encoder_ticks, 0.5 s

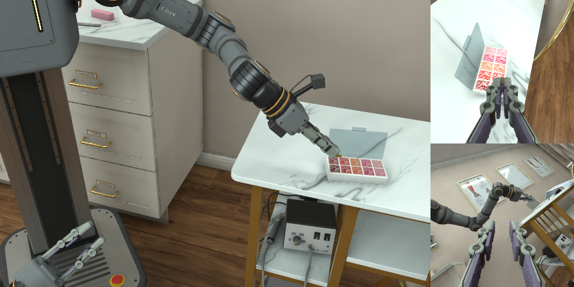R joints 26 -6 21 109 -108 97, 432 41 281, -5 86 51, 67 41 -62, 24. L joints -5 59 111 10 -83 -93, 496 545 373, 41 65 -64, 89 -44 13, 2. Torso joints 601. Camera 1045 -8 881, -74 38 -56, 45 89 1
2345,1982,2287,3285,824,3148,24,1986,2723,3315,2166,1108,985,2,601

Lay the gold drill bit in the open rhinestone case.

2346,1983,2285,3285,824,3147,24,1958,2712,3268,2069,1162,908,0,601
